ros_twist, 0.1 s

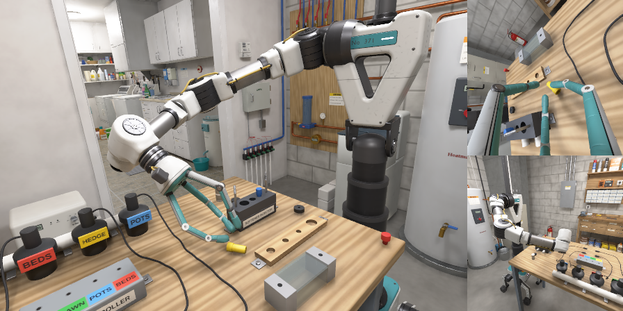R 548 -84 52, -32 67 -67, 28 -61 -74, 27, tips 0 -21 199, 17 9 199, -17 10 199. Base. Camera 858 274 365, -65 -70 -30, -71 70 -7

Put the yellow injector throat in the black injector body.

twist: {linear: {x: 0.000, y: 0.000, z: 0.000}, angular: {x: 0.00, y: 0.00, z: 0.00}}
gripper: {position: 0.032}
thumb: {thumb_x: 0.000, thumb_y: 0.000, thumb_z: 0.000}
index: {index_x: 0.000, index_y: 0.000, index_z: 0.000}
middle: {middle_x: 0.000, middle_y: 0.000, middle_z: 0.000}
cmd_vel: {linear: {x: 0.000, y: 0.000}, angular: {z: 0.00}}
